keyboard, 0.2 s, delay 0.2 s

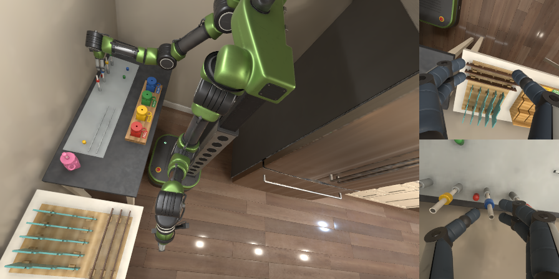R -311 1034 888, 1 100 -7, 14 -7 -99, 27, tips 0 -22 145, 12 22 146, -12 22 146. L 98 861 10, 0 100 0, 9 0 -100, 70, tips 0 44 146, 12 -43 147, -12 -43 147. Base. Camera 2012, 30 85 43, 94 -33 0

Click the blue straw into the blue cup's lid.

R> f9 x7 thumb 0 1 0 middle 0 -2 0
